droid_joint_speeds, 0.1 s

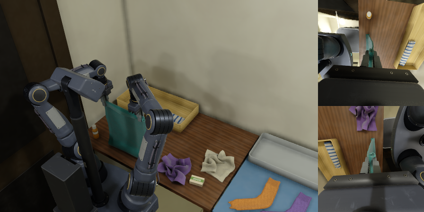R joints -35 17 17 93 -19 86 -34, 328 -4 310, 4 0 -100, -100 0 -4, 10. L joints 0 -7 15 104 -18 86 -75, 329 232 310, 5 0 -100, 100 -1 5, 10. Torso joints 493. Base. Camera -607 -828 1376, 62 47 -63, 57 -82 -5

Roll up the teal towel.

[-0.01, -0.05, 0.01, 0.33, 0.01, -0.26, 0.11, 0.96, 0.02, -0.14, -0.06, 0.37, 0.02, -0.25, 0.00, 0.95, 0.000, 0.000, 0.000, 0.00]
